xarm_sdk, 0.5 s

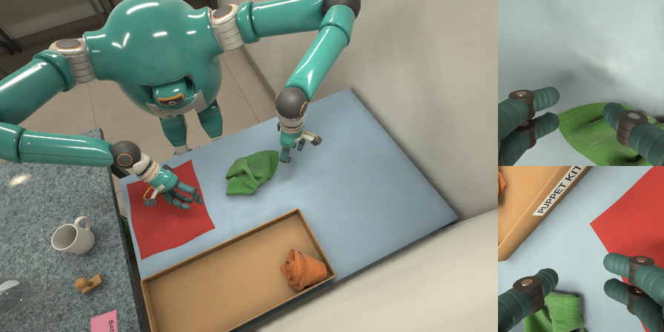R 513 -6 107, 41 47 -78, -27 -76 -60, 36, tips 0 -27 145, 12 26 147, -12 26 146. L 450 331 141, 2 11 -99, 67 -74 -7, 34, tips 0 26 145, 12 -25 147, -12 -25 146. Base. Camera 804 137 833, -44 7 -89, 25 97 -5
right.set_servo_cartesian([512.9, -6.2, 107.4, -142.6, -10.6, -27.6])
right.set_gripper_position(243)
right.move_thumb(0.0, -27.1, 145.4)
right.move_index(11.5, 25.9, 146.5)
right.move_middle(-11.5, 26.2, 146.3)
left.set_servo_cartesian([450.0, 331.4, 140.8, -175.9, -5.2, 42.1])
left.set_gripper_position(232)
left.move_thumb(0.0, 26.3, 145.4)
left.move_index(11.5, -25.3, 146.6)
left.move_middle(-11.5, -25.1, 146.4)
base.move(0.0, 0.0, 0.0)

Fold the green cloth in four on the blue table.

right.set_servo_cartesian([421.7, 67.8, 92.7, -143.2, -3.0, -33.9])
right.set_gripper_position(247)
right.move_thumb(0.0, -27.7, 145.4)
right.move_index(11.5, 26.0, 146.4)
right.move_middle(-11.5, 26.3, 146.3)
left.set_servo_cartesian([398.9, 301.0, 115.3, -177.2, -1.6, 29.4])
left.move_thumb(0.0, 25.9, 145.4)
left.move_index(11.5, -24.9, 146.6)
left.move_middle(-11.5, -25.2, 146.3)
base.move(-0.1, 0.1, 0.0)
